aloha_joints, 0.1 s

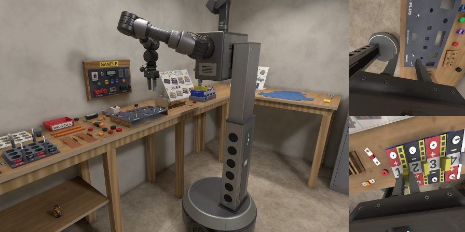R joints 107 57 -125 107 -66 1 -41, 473 -430 1004, 4 0 -100, -1 -100 0, 13. L joints 117 41 -123 134 -66 5 77, 401 281 1072, 0 0 -100, 98 -18 0, 46. Torso joints 844. Base. Camera -596 1266 1321, 60 -74 -30, -78 -63 0
[2.036, 0.723, -2.148, 2.330, -1.153, 0.083, 1.344, 0.42, 1.864, 0.998, -2.187, 1.874, -1.149, 0.016, -0.722, 0.12, 0.844, 0.000, 0.000, 0.000]

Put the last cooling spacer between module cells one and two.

[2.037, 0.724, -2.148, 2.332, -1.153, 0.083, 1.344, 0.42, 1.832, 1.011, -2.160, 1.882, -1.152, -0.012, -0.724, 0.00, 0.844, 0.000, 0.000, 0.000]
